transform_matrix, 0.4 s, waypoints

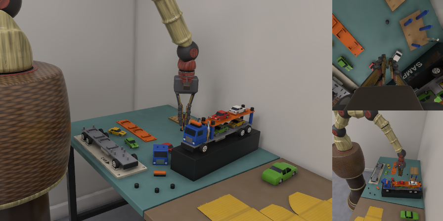R 641 -186 102, 2 0 -100, 67 -74 1, 10. Base. Camera -354 -944 573, 72 62 -33, 66 -75 4
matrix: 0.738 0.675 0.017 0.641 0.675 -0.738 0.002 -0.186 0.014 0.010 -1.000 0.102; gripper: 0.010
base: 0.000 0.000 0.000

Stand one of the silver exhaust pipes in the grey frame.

matrix: 0.744 0.668 0.008 0.496 0.668 -0.744 0.009 -0.166 0.012 -0.002 -1.000 0.112; gripper: 0.000
